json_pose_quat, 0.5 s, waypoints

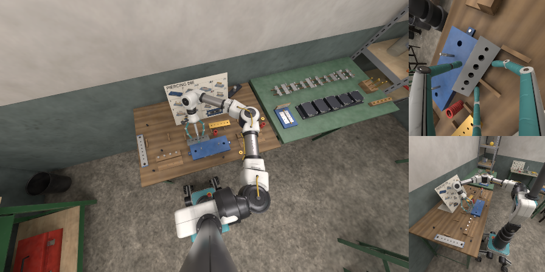R 492 -63 27, -53 -1 -85, 85 1 -53, 84, tips 0 -48 199, 42 25 200, -42 24 199. Base. Camera 138 -20 938, 36 -10 -93, -26 -97 0
{"arm": {"position": [0.492, -0.063, 0.027], "rotation": [0.193, -0.676, -0.684, 0.195], "gripper": 0.084, "thumb": [0.000, -0.048, 0.199], "index": [0.042, 0.025, 0.200], "middle": [-0.042, 0.024, 0.199]}, "base": [0.000, 0.000, 0.000]}

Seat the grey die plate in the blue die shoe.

{"arm": {"position": [0.488, -0.063, 0.021], "gripper": 0.076, "thumb": [0.000, -0.043, 0.199], "index": [0.037, 0.022, 0.199], "middle": [-0.037, 0.021, 0.199]}}
